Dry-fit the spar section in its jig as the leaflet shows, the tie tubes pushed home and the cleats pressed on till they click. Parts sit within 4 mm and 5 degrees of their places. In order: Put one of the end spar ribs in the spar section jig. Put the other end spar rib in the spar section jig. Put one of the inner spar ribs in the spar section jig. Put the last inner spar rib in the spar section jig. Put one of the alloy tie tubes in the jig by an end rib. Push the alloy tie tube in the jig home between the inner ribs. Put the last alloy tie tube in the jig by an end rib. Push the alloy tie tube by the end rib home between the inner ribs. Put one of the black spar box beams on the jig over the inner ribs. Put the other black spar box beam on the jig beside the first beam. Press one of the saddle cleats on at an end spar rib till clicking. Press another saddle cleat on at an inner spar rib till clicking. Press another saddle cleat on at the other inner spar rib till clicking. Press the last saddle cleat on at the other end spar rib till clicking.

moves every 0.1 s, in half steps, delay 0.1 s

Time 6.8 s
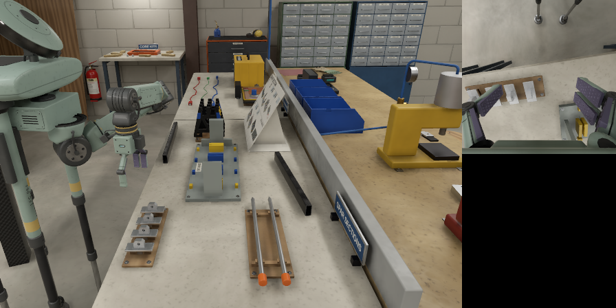C524 R419631494500600500514500599120e425590581

hold
R500496500
R500484500e500484500
R500476500e500474500
R500480500e500478500
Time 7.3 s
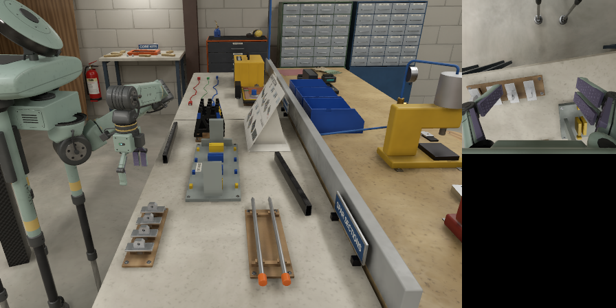C524 R419628494500600500514500599120e425589581

hold
hold
hold
hold
R503494518500488500460
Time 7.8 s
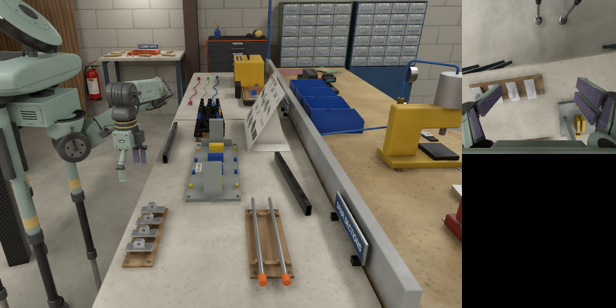C524 R419627494500600500514500599120e425587581

R507490540500472500460
R512482568500454500460
R517476584500440500460
R520474595500432500460
